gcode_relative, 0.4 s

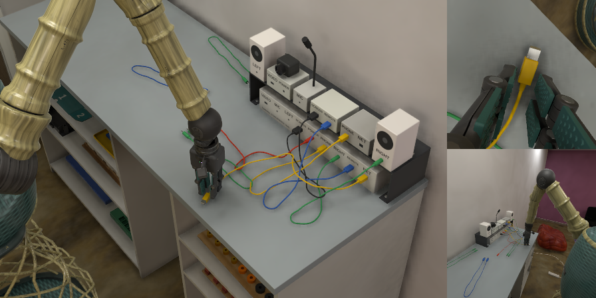R 535 -386 878, 0 0 -100, -38 92 0, 23. Base. Camera -214 -1402 2202, 45 57 -68, 76 -65 -4

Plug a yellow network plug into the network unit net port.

G91 G1 X0.0 Y-0.5 Z-11.3 A-0.3 B-0.2 C0.0 S23.2
